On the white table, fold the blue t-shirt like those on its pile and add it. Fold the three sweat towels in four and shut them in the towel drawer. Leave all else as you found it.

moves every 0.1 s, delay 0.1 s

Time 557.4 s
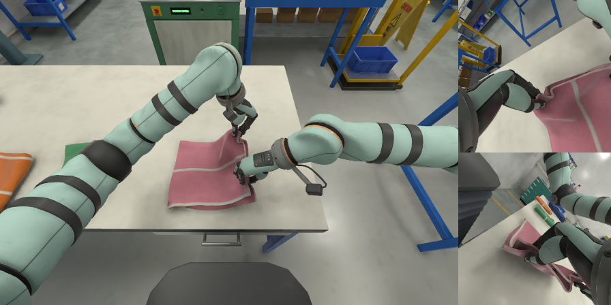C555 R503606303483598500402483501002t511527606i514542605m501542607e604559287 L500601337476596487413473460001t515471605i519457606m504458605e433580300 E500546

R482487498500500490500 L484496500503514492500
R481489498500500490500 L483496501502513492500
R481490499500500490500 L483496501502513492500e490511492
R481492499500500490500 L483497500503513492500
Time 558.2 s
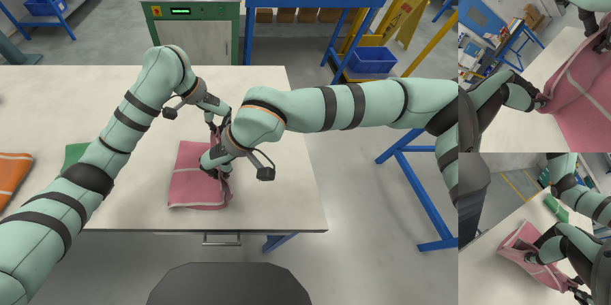C555 R488600303515599500401515501002t511527606i514542605m501542607e579548304 L486600339501600499400501497001t516471605i519456606m504459605e421590293 E500546

R479503498500500490500 L479503502498511489500
R479504498500500490500 L480504501499511489500
R480505498500500489500 L480505501499510489500
R480505499501500490500e461490502 L481506502499510489500
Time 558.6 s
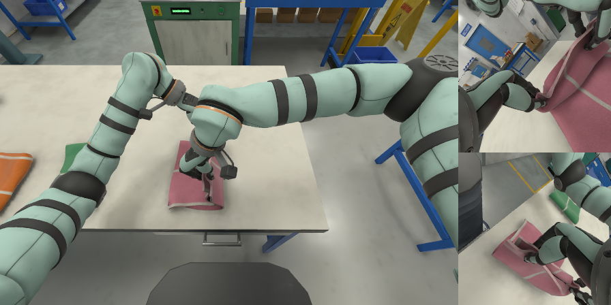C555 R479602303531595500405531501002t511527606i514542605m501542607e562544308 L478602340518598496403518514001t517470605i519456606m504459605e417593290 E500546

R481505498501499491500 L482507502499510490500
R483507498500500492500 L484507501498509492500
R485508498500500493500 L486507501498507493500e501500501
R486510499500500494500 L486509501498506494500
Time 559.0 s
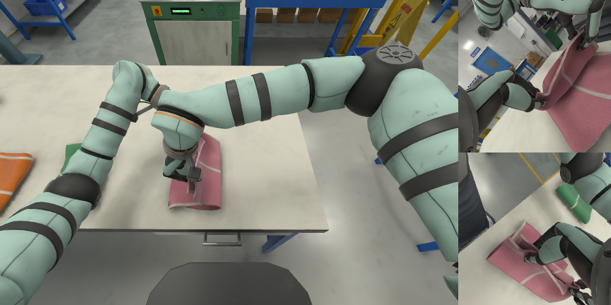C555 R471606304544590500410544501002t511527606i514542605m501542607e546541308 L470605340532594490409533526000t517470605i519455606m504458605e414593288 E500546

R486512499500500495500 L487511500498506496500
R487513498500500495500 L488512501498506496500
R488514498500500495500 L489513501498506495500
R490514498500500496500 L490513500498505496500
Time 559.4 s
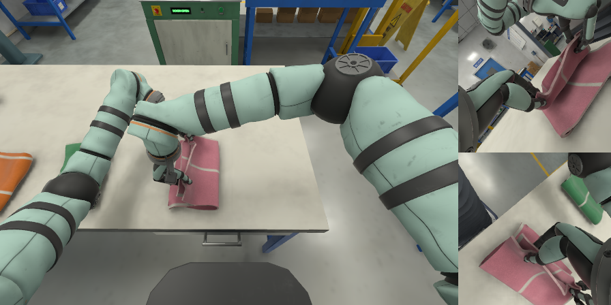C556 R465611304553585500415553501002t511527606i514542605m501541607e534542306 L464610341539591484415542533000t517470605i519455606m504458605e414593288 E500546

R492512498500499497500 L492511500499504497500
R494510498500499497500 L495508500499503498500
R496507498 L498505499499502499500
R499502498500500500500 L500502499
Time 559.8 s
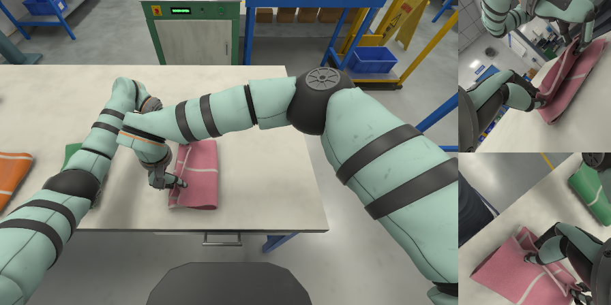C556 R462616304558582500418558501002t511527606i514542605m501541607e526545304 L461615341543588480420547537000t517470605i519455606m504458605e414592289 E500546

L501499499
L501498499
hold
R502499499t503523492i502489496m503493496 Lt497483493i497515494m500503498
R503498500t502511496i503499499m502502498 L501499497t496494497i499503498m500494500
